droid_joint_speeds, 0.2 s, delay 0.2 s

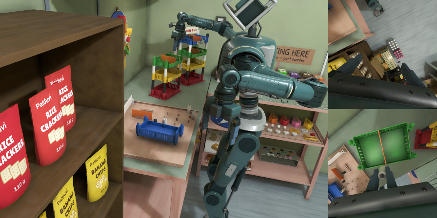R joints 115 71 -102 95 -86 95 42, 463 -422 1164, 13 -4 -99, -33 -95 -1, 19. L joints 89 136 -78 119 -84 100 -143, 120 558 1113, 1 0 -100, -79 61 -1, 110. Torso joints 486. Base. Camera 143 1417 1580, 18 -89 -42, -97 -23 7

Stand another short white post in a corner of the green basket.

[-0.15, -0.24, 0.03, -1.05, -0.06, -0.07, -0.81, 0.94, 0.00, 0.00, 0.00, 0.00, 0.00, 0.00, 0.00, 0.00, 0.000, 0.000, 0.000, 0.00]
